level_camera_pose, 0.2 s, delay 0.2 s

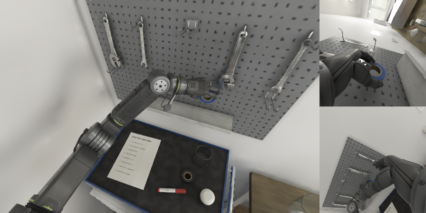R 302 212 94, -59 -12 80, 74 32 59, 81, tips 13 -10 103, 18 89 104, 3 90 105, -11 90 102, -24 88 86. L 163 382 416, 56 73 39, -83 45 34, 57, tips 12 -5 105, 20 -71 105, 5 -77 105, -8 -35 47, -18 -35 43. Camera 1780, -3 72 70, 100 4 0
R575553274441488580574532559081t500500500i500500500m500500500r500500500l500500500 L541595354556573539417545534057t500500500i500500500m500500500r500500500l500500500

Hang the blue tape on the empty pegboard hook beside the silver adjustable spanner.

R575553274441488580574531559081 L541595354556573539417545534075t501508500i500488500m500494500r500501505l500501505
